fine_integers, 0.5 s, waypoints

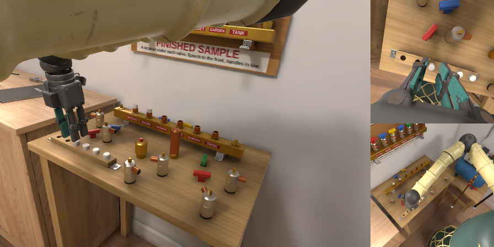R 491 230 826, 12 3 -99, 28 -96 0, 28. Camera 283 -379 1131, 68 61 -40, 70 -71 9
49118,22987,82575,-30918,-4385,-1938,2811

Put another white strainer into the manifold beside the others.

49044,22965,80355,-30905,-4400,-1910,2869
